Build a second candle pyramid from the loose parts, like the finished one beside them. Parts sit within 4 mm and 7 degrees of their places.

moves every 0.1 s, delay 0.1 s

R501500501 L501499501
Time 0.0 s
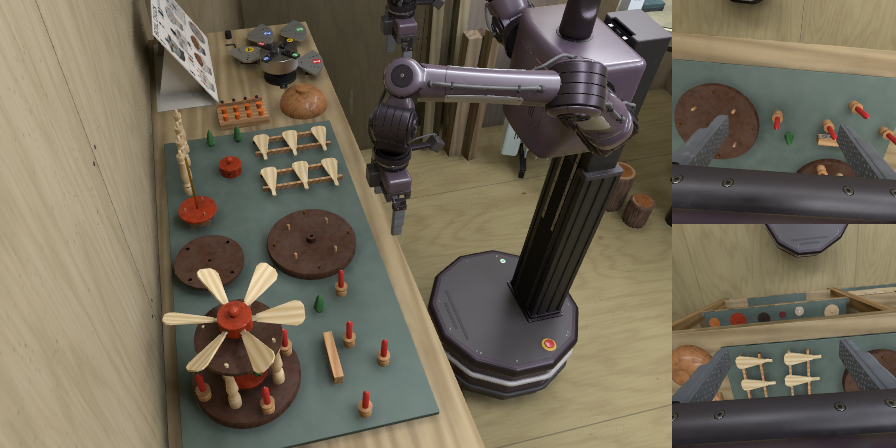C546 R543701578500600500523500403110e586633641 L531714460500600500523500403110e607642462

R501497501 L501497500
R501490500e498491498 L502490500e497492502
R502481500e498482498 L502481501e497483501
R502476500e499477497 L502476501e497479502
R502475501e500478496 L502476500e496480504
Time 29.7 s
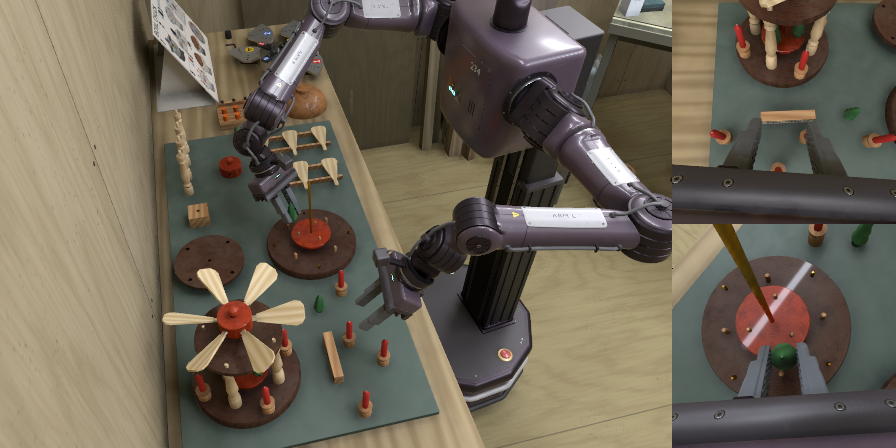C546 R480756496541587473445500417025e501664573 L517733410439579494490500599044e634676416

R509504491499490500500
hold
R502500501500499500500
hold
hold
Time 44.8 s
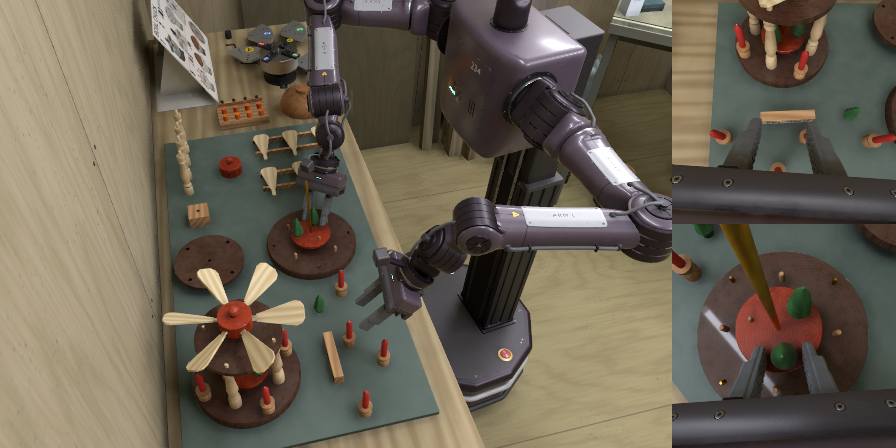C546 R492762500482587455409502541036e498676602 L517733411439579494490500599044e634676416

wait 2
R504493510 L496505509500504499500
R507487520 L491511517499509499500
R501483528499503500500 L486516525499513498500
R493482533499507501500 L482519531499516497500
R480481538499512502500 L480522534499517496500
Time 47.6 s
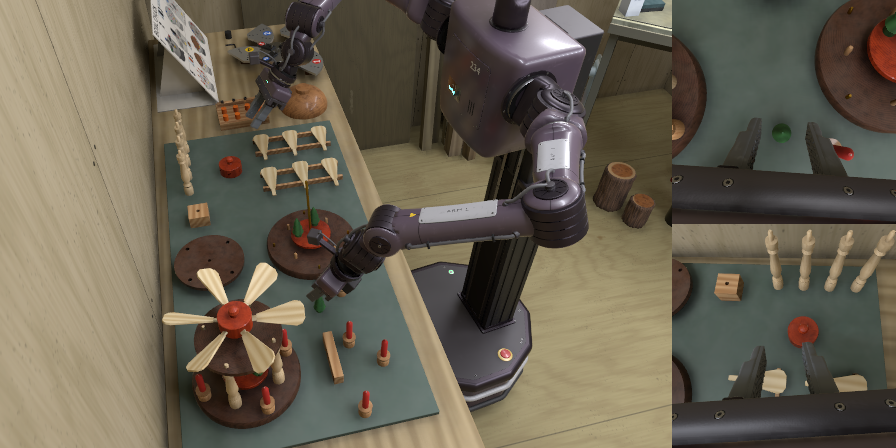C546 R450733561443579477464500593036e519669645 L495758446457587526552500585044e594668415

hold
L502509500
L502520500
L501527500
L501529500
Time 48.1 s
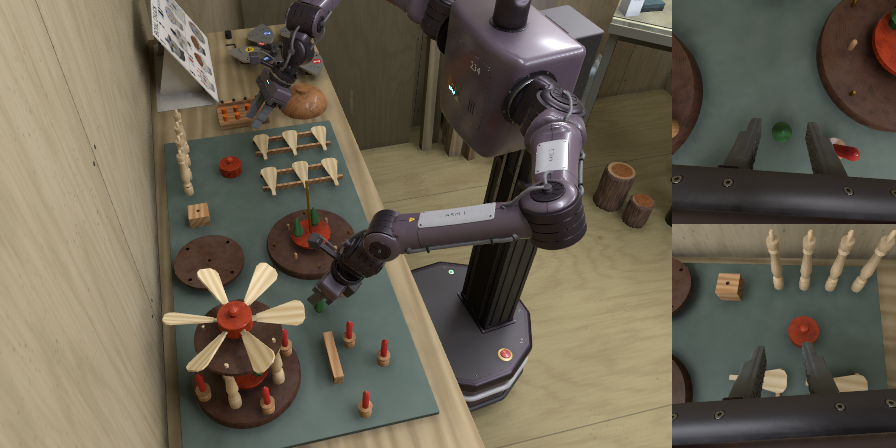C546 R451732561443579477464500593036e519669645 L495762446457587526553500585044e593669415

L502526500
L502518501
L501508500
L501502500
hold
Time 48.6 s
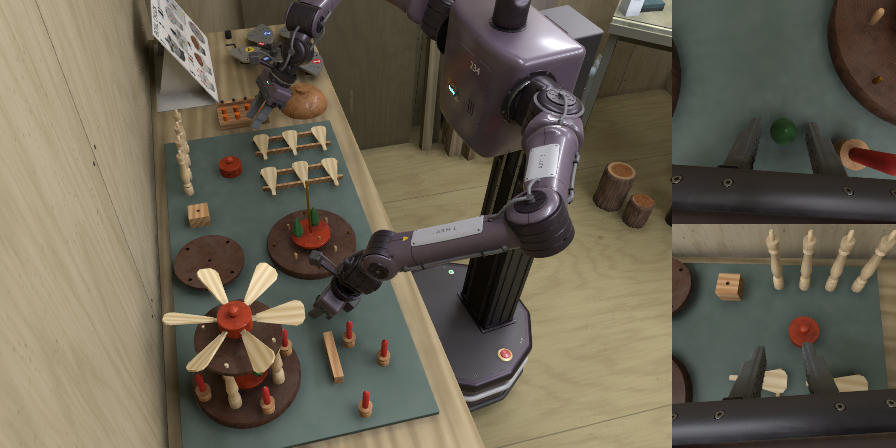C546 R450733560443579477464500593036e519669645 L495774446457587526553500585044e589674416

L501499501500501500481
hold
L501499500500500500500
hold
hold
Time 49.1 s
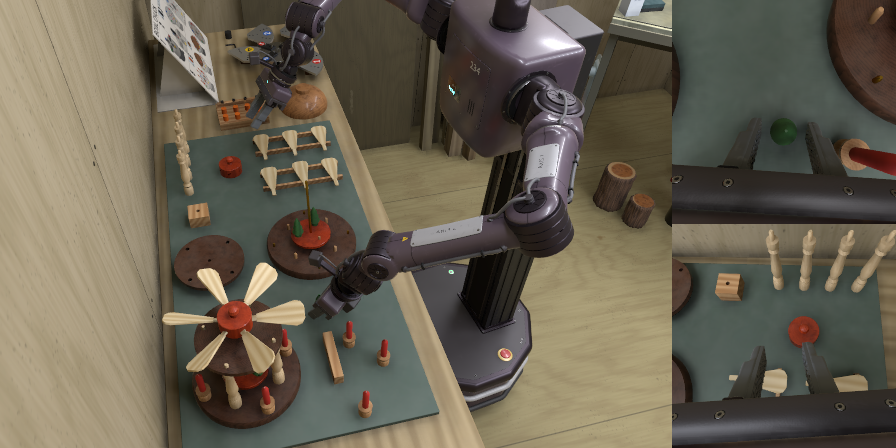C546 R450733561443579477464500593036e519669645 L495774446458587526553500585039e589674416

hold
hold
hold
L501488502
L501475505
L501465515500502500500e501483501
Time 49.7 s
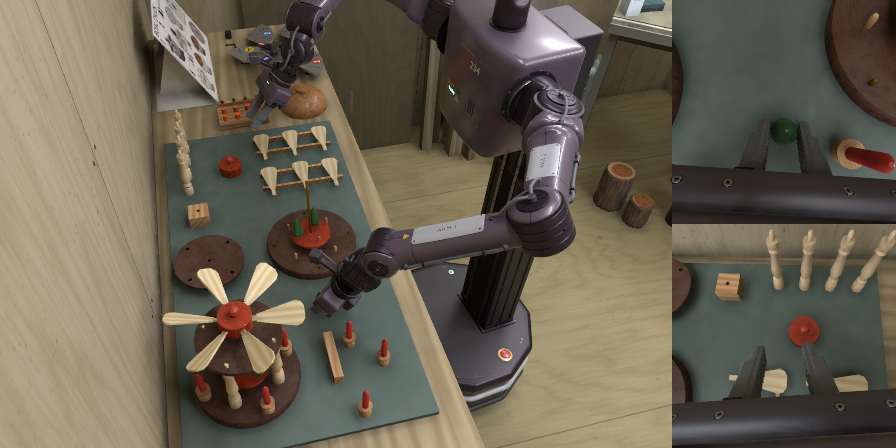C546 R450733560443579477464500593036e519669645 L495771446457587526553500585026e590674416

L501461526500503499500
L500462536499503499500
L500468542499504499500
L500481547500504499500
L501494551500504499500
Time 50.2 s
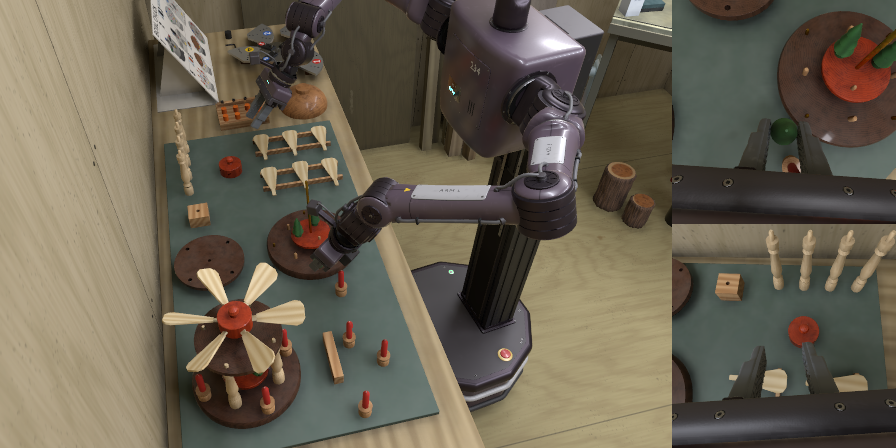C546 R451732561443579477464500593036e519669645 L495752463460587528558500582026e589665417

R501500500 L501506550500503499500
L501512545500503499500e470502514
L501512535e475501513
L501510524500502500500e481505510
L501505512e490504505
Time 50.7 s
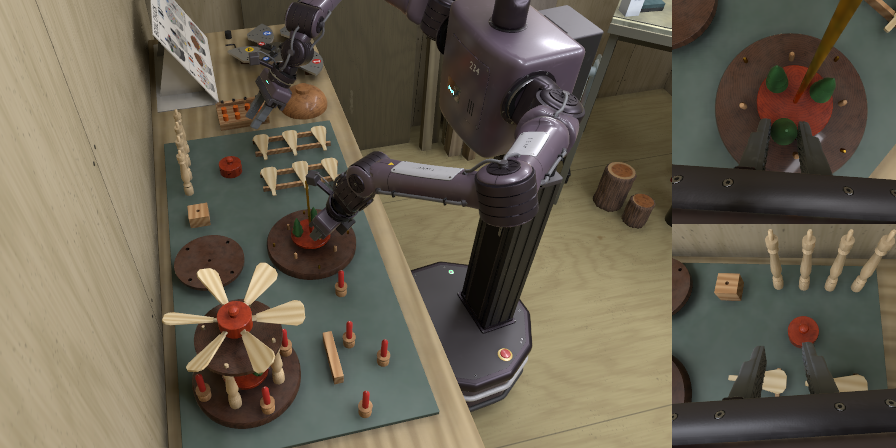C546 R450733561443579477464500593036e519669645 L495757487463588530562500579026e576665423

L502501503
hold
L501499499
L501500499
L501504499
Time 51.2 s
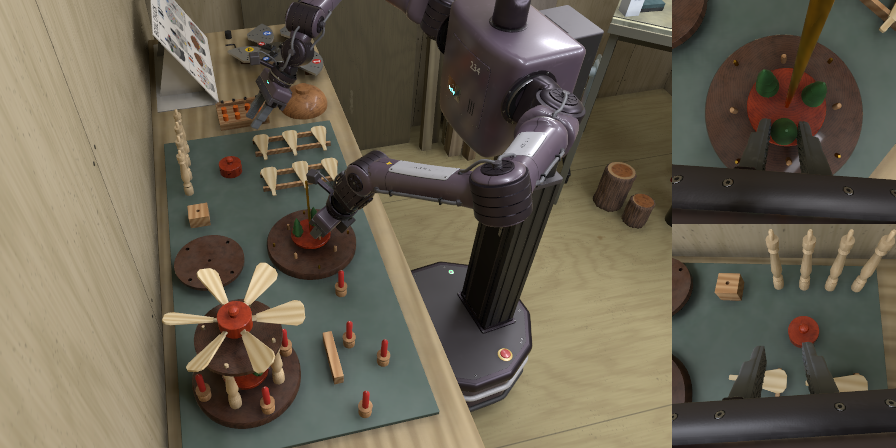C546 R451733561443579477464500593036e519669645 L495758489463588530563500578026e574666424

L501509498
L501510498501499500500
L501508499
L501504499500500500500
L501500500
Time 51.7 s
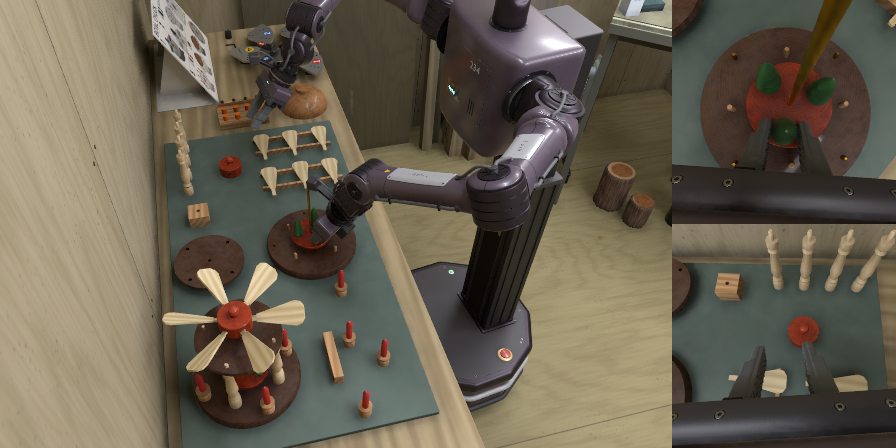C546 R450733561443579477464500593036e519669645 L495762488463588530562499578026e573668424

hold
hold
L501499500500500500510
hold
hold
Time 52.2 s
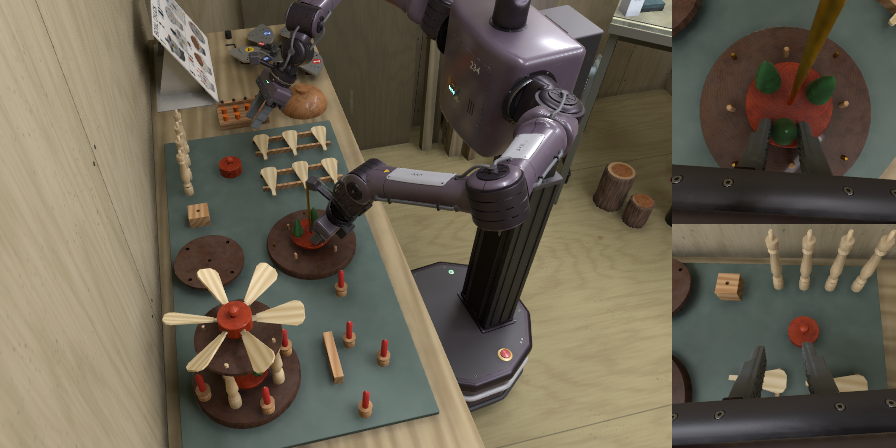C546 R450733561443579477464500593036e519669645 L495762488464588530562499578026e573668424

hold
hold
hold
hold
L508494495
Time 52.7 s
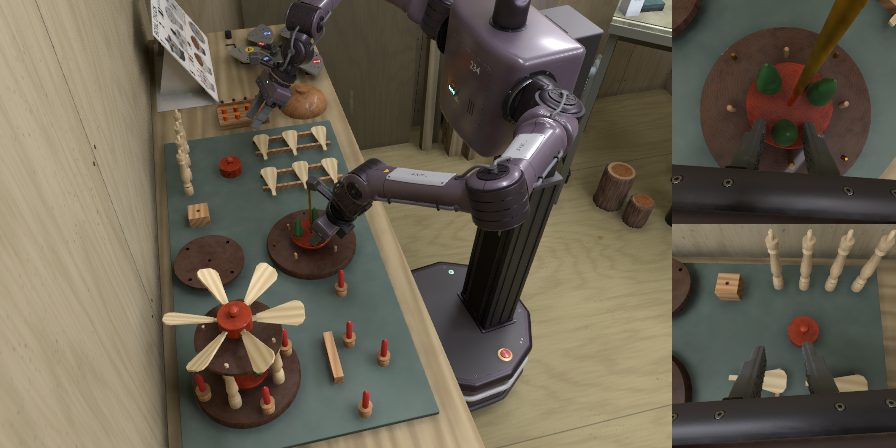C546 R450733561443579477464500593036e519669645 L495762488464588530562499578036e573668424

L514489489500500500508
L518487482500501501500
L518487476501502501500
L516488467502504502500
L513491459503506504500
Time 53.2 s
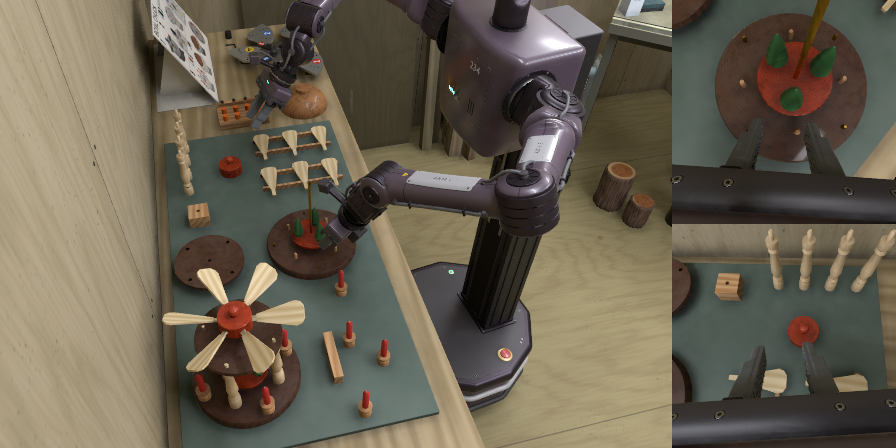C546 R451733561443579477464500593036e519669645 L502756479463587532564499577044e583666419

L511493458504507505500
L510493462504506504500
L508494470502505503500
L506496479501504502500
L504498490501502501500
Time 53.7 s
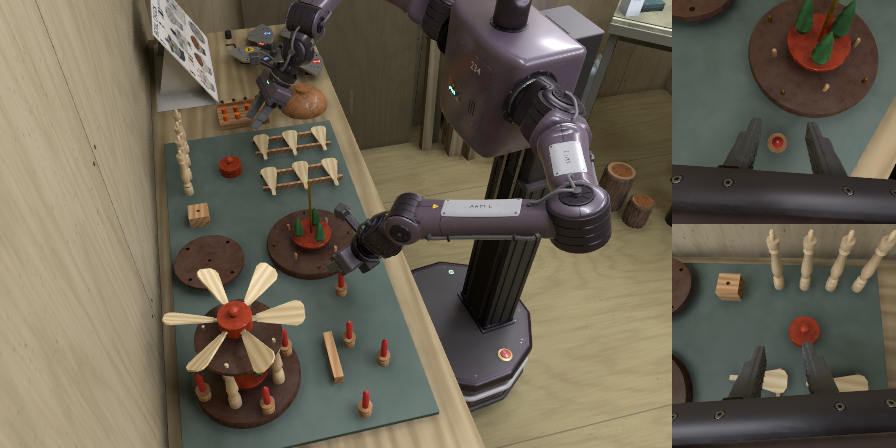C546 R451733560443579477464500593036e519669645 L507753459461582541572500569044e603668413

hold
hold
hold
hold
L501508501
L500517501
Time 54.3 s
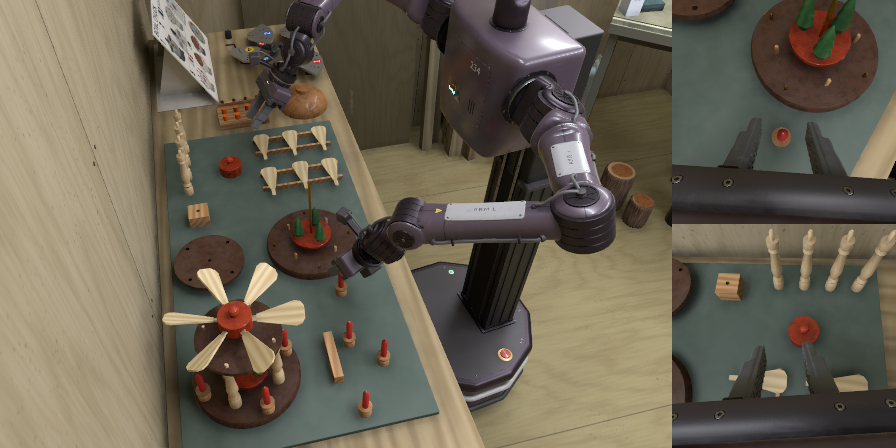C546 R450733561443579477464500593036e519669645 L507753458461582542573500569044e605669413

L500525501
L500529501
L501530501
L501528500
L502523500
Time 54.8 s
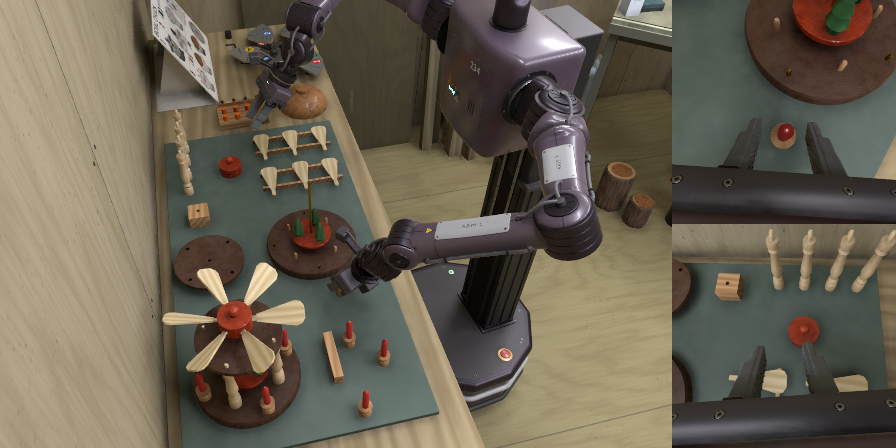C546 R450733560443579477464500593036e519669645 L507768458461582542573500569044e600673413

L502516500
L501508501
hold
hold
L501499500499500500460
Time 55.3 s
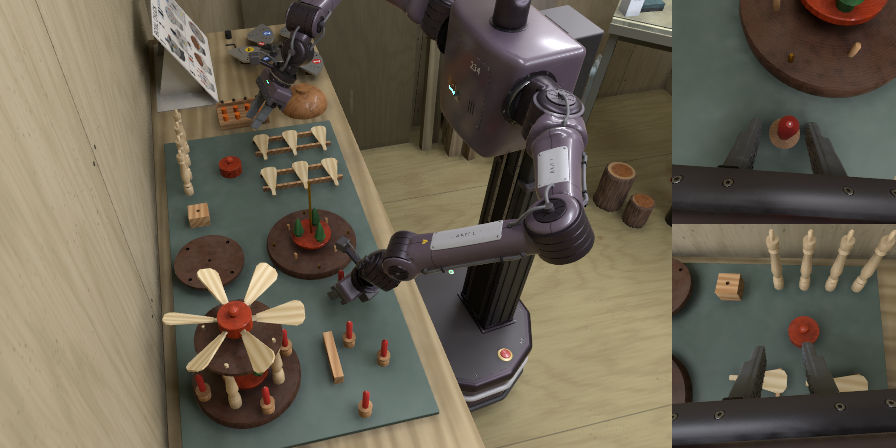C546 R450733561443579477464500593036e519669645 L507774458461582542573500569044e597676414

L501499500499500500460
L501499500500500500460
hold
L501499500500500501470
hold
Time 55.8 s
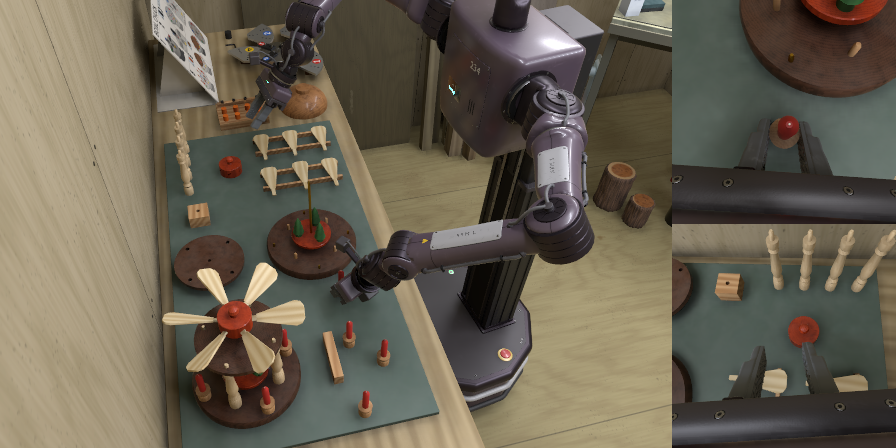C546 R450733561443579477464500593036e519669645 L507774458461582541573500569026e597676414

L501499500500500500500
hold
L501499501
hold
hold
hold
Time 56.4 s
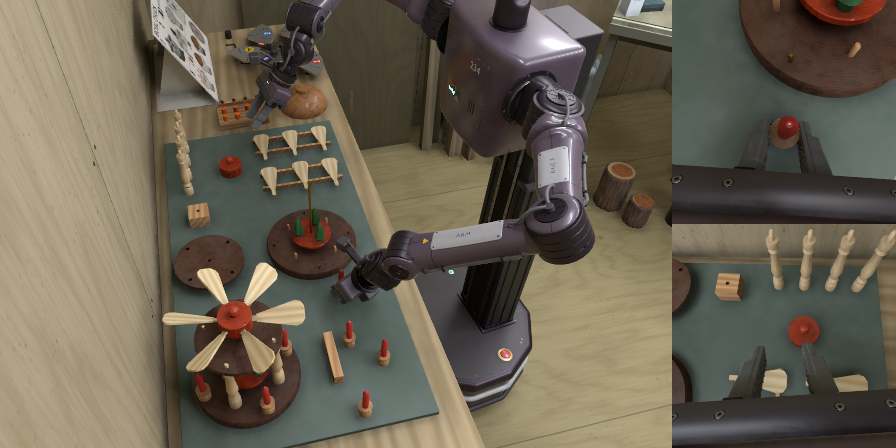C546 R450733561443579477464500593036e519669645 L507774458460582541573500569026e597676414

hold
L499488502
L495476505500502500500
L484469514500506500500
L473468523500510500500
L467467527500511500500
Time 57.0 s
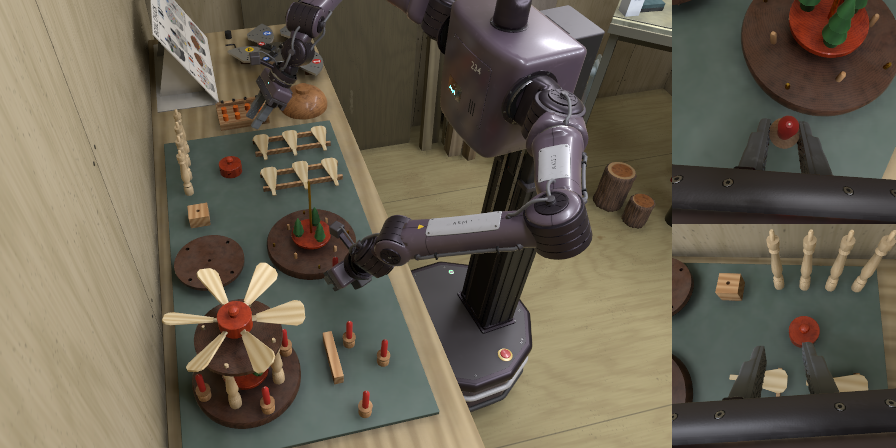C546 R451732560443579477464500593036e519669645 L502764462463582544577501564026e596673414

L466467528500511500500
L466469529500512500500
L465474529500513500500
L464489530500514500500
L464506530499515501500
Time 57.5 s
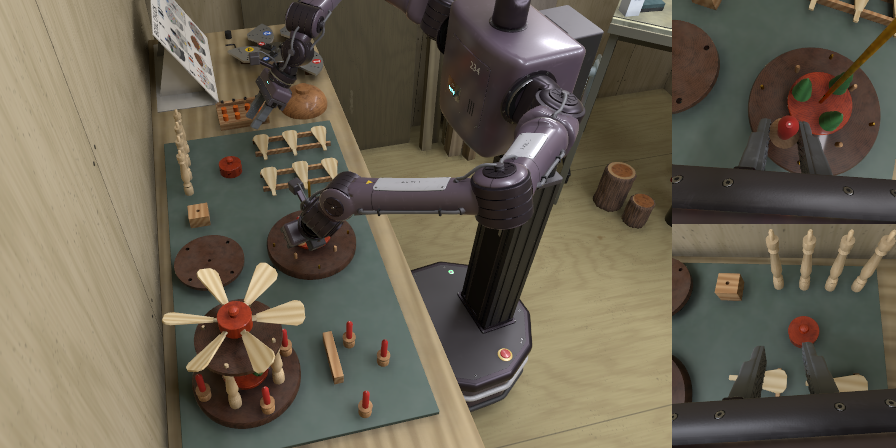C546 R451733561443579477464500593036e519669645 L482749478475582551590500544026e574666424

L469523526499513501500
L477533520500511500500
L485531513500508500500
L491522508500505501500
L496511503500503501500
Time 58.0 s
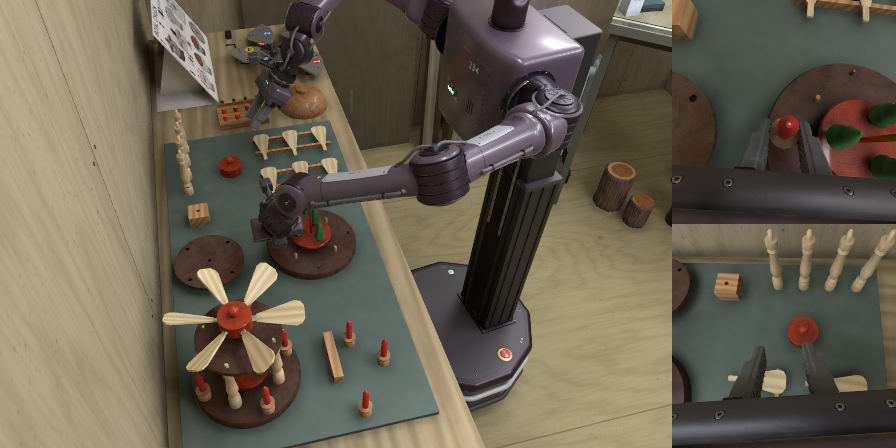C546 R450733561443579477464501593036e519669645 L468762489486582555597500524026e552673443

hold
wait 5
L502499499
hold
hold
hold
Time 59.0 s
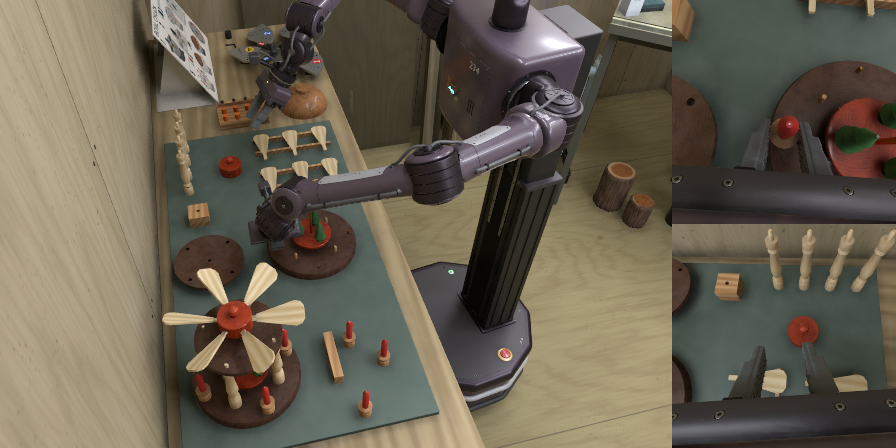C546 R450733561443579477464500593036e519669645 L467764490487582555597500523026e550675445

L502505499
L503510498
L503511499501499500500
L502508499
L502505499500500500500
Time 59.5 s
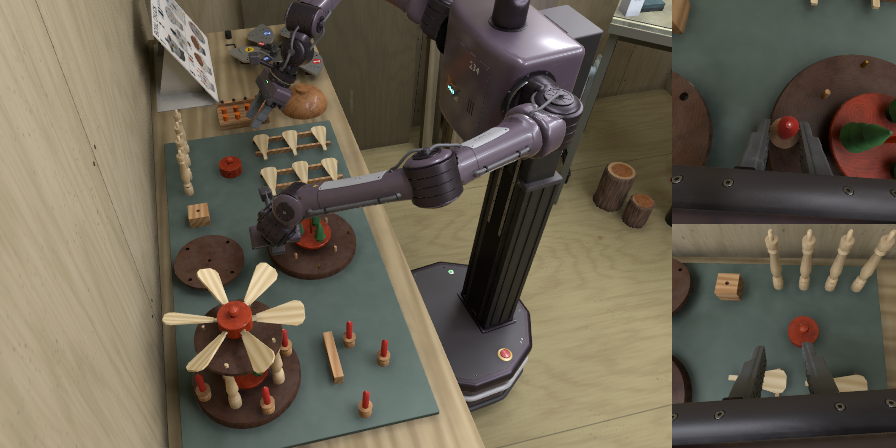C546 R450733561443579477464501593036e519669645 L467768489487582556597500523026e550677446

hold
hold
hold
L502500500500500500511
hold
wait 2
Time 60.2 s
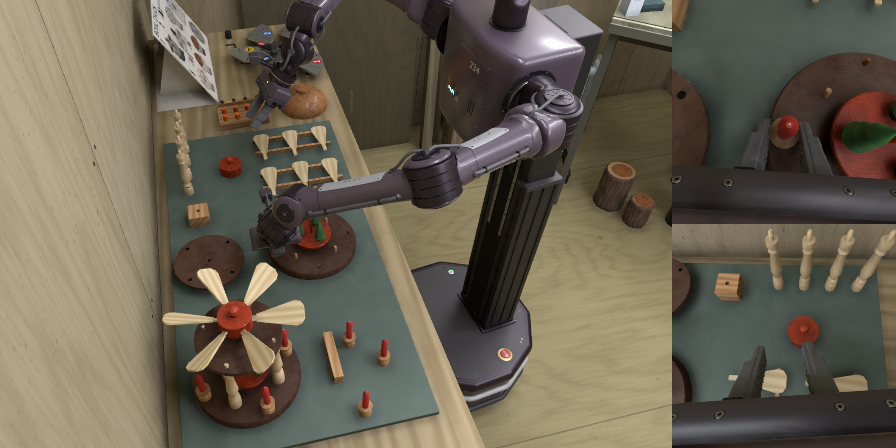C546 R450733561443579477464500593036e519669645 L467769489487582556597500523026e550678446

hold
L502499499
hold
hold
hold
L503490493
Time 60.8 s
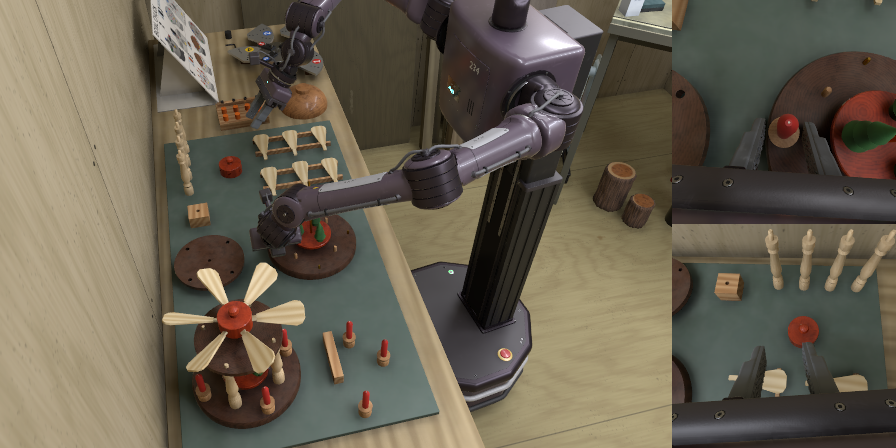C546 R450733561443579477464500593036e519669645 L468769489487582556597500523037e550678446

L505481486500500500507
L507476480500498500500
L510478478500495500500
L512482478500490500500
L514489479500485500500
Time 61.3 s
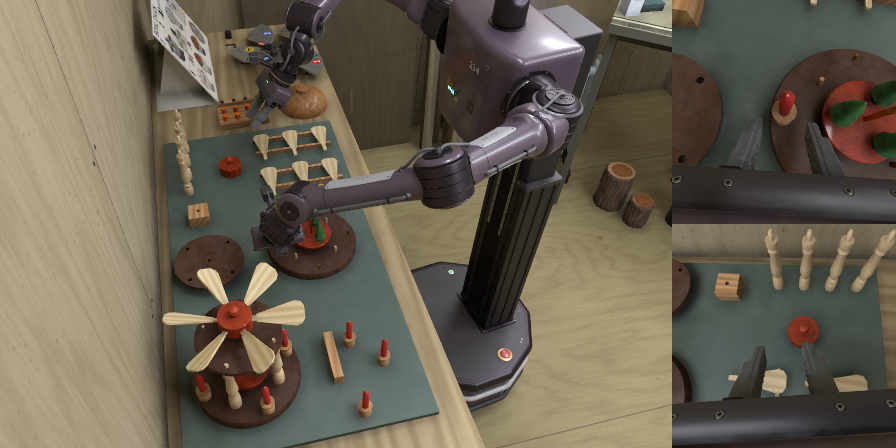C546 R450733561443579477464501593036e519669645 L470760482485582555596500527044e555672439

L515492479500482500500
L515492479501481500500
L515493479501481500500
L515494479500481500500e527498482
L515493479500481500500
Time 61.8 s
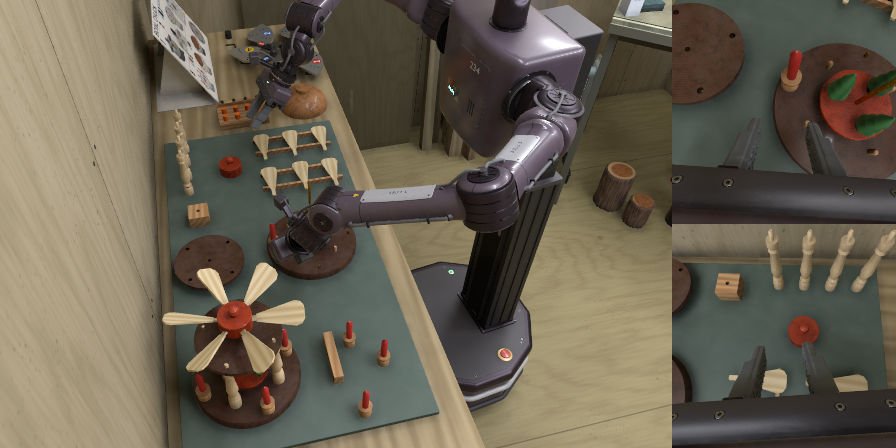C546 R450733561443579477464500593036e519669645 L477756470468582547583500556044e571671425

L515493478500481500500
L515493478500481500500
L516493479500481500500
L516494479500481500500
L515494478500481500500
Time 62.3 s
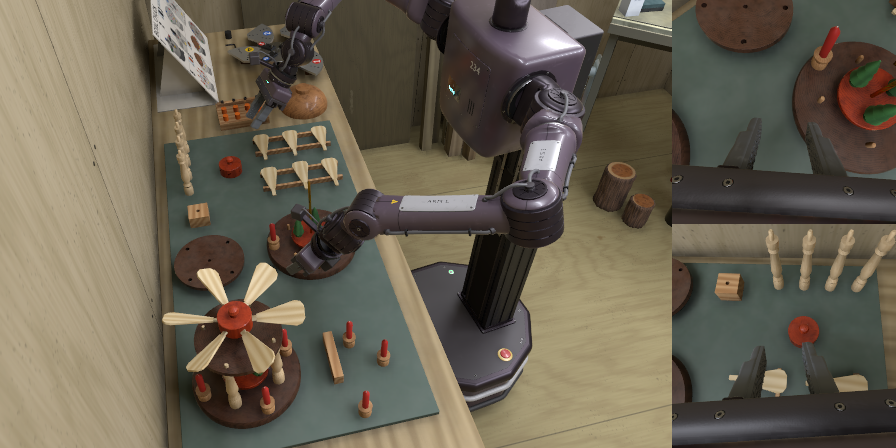C546 R450733561443579477464500593036e519669645 L485752458453582533557500582044e587670417

L516494478500481500500
L516495479500481500500
L516495479500481500500
L516495478500481500500
L516496478500481500500
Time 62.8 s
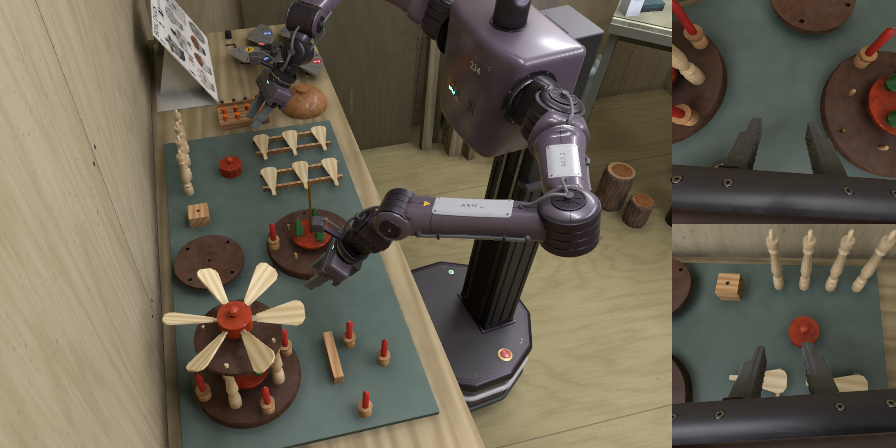C546 R450733561443579477464500593036e519669645 L493749446444582514523500597044e601671413

L517498479500482500500
L517499479499482500500
L517500478499481500500e509497500
L517502478500481500500e508498500
L517504479500481500500
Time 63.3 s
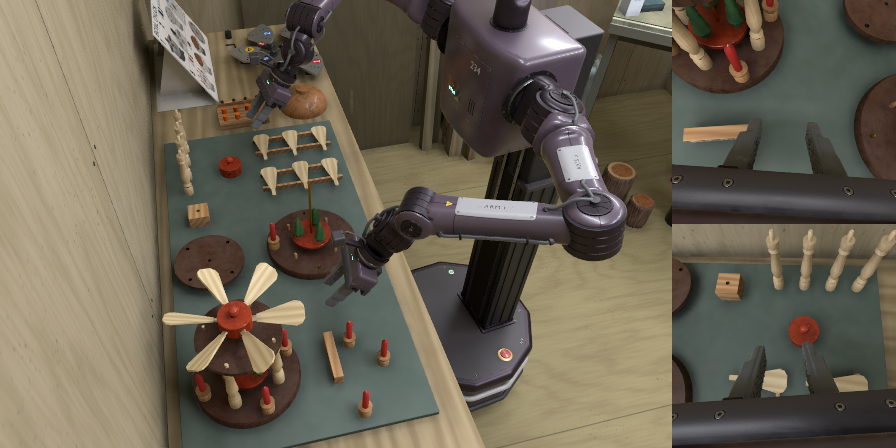C546 R451733561443579477464500593036e519669645 L502748434443582493488500599044e610672412

L517507480500481500500
L516507482500483500500
L513505485500487500500
L509503489500491500500
L505502495500495500500
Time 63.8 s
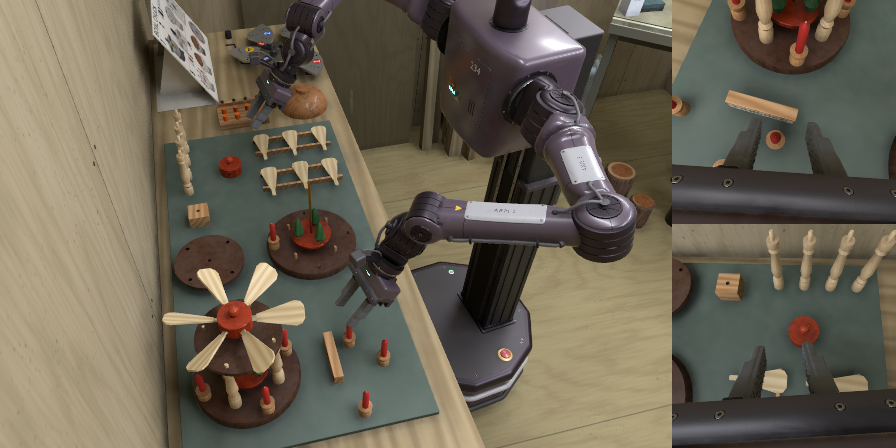C546 R450733560443579477464500593036e519669645 L510752423448582475457500590044e614673412

hold
hold
hold
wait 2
L500499501
L500499502
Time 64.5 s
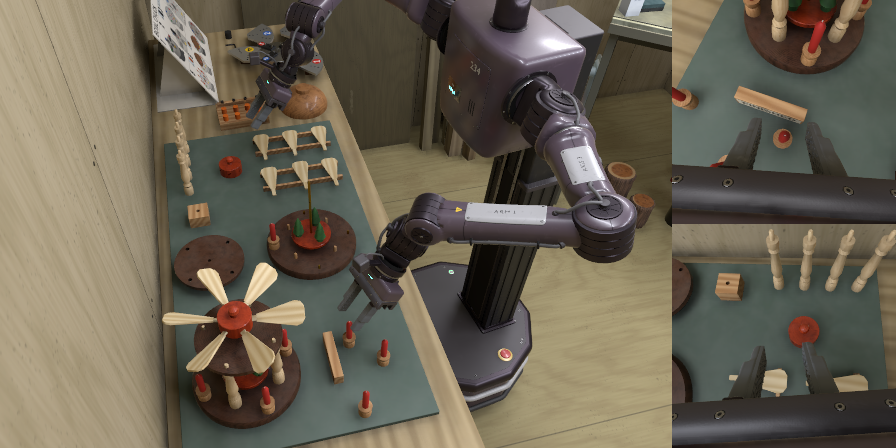C546 R451733560443579477464500593036e519669645 L511752422449582473453500588044e614673412

hold
hold
hold
L502508501
L502518501500499499500
L501526501
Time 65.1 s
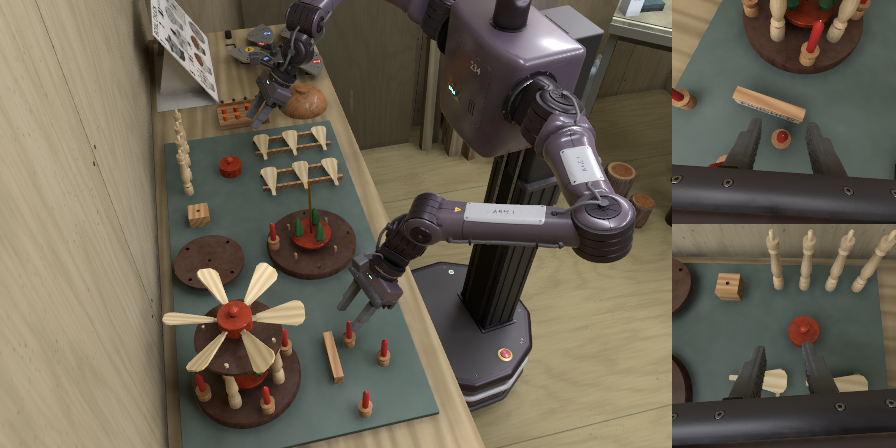C546 R451733561443579477464500593036e519669645 L511754422449582473453500588044e613674412

L500529501
L501530500
L502529500
L502523501e489504502
L501516501
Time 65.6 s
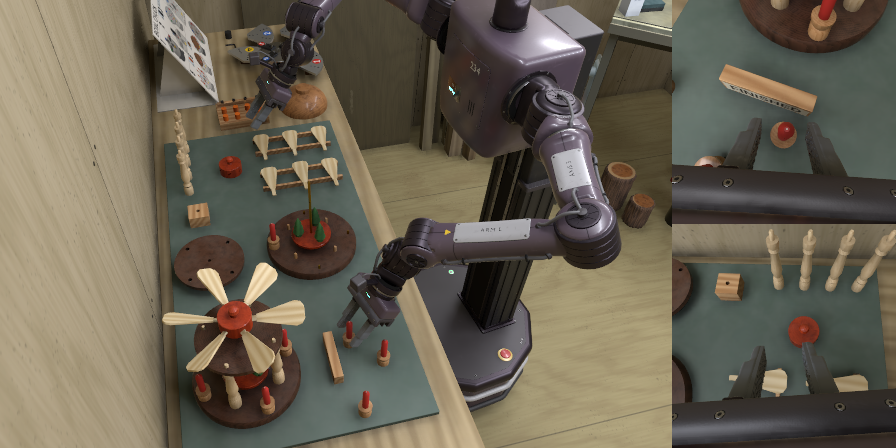C546 R450733560443579477464500593036e519669645 L511770422450582473452500588044e608678412

L500508501
hold
hold
L502498500500500500460
L501499500500500500460
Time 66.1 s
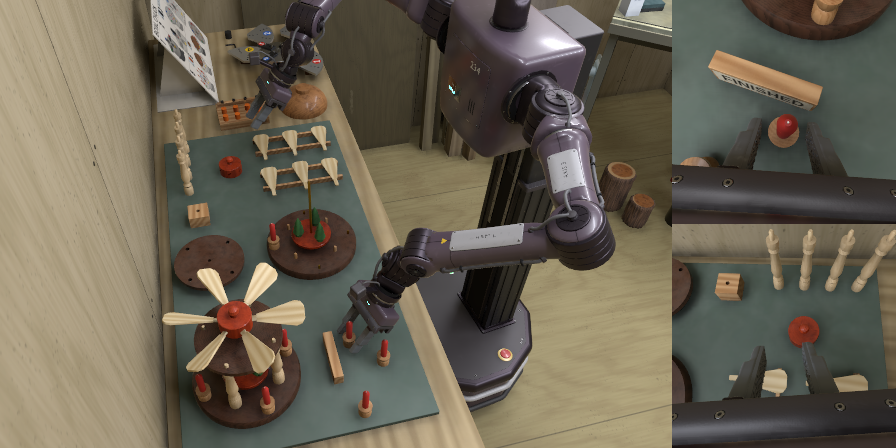C546 R450733561443579477464500593036e519669645 L511774423450582473452500588044e606678413

L501499500500500500460
hold
L501499500500500500471
hold
hold
hold
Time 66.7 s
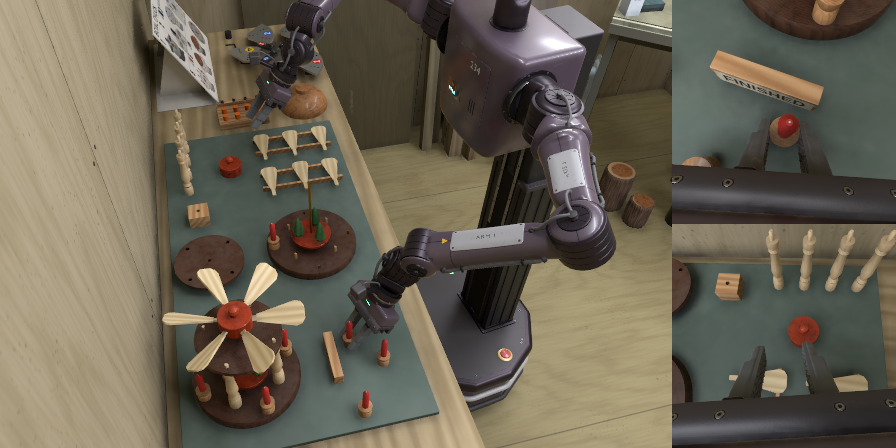C546 R450733561443579477464500593036e519669645 L511774423450582473452500588026e606678413

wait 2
L503487501
L507475503
L517465506500502500500
L527462512500503500500
L524465526500503500500
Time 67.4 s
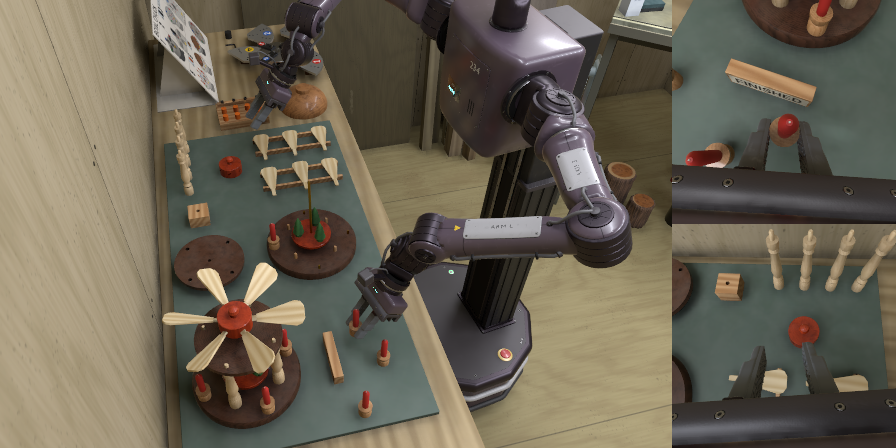C546 R450733560443579477464500593036e519669645 L516763424450582474454500589026e613676412

L515472540500503500500
L502482549499504500500e472491499
L492490553500504499500e450489499
L487495554500503499500e437488505
L487498555500503500500e432490511
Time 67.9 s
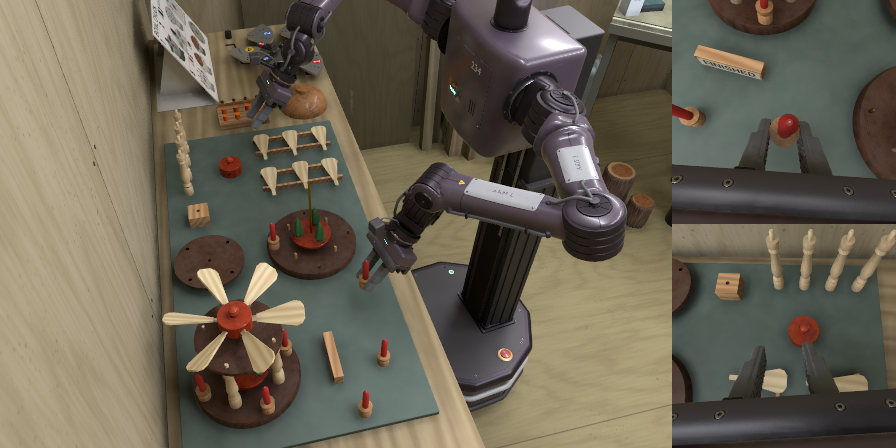C546 R450733561443579477464500593036e519669645 L519752448448582477460500591026e609673412

L487499555500503500500e432492519
L487499555500503500500e432493527
L486499554500503500500e437493533
L485499554500503500500e440483542
L485499554501503500500e444475552
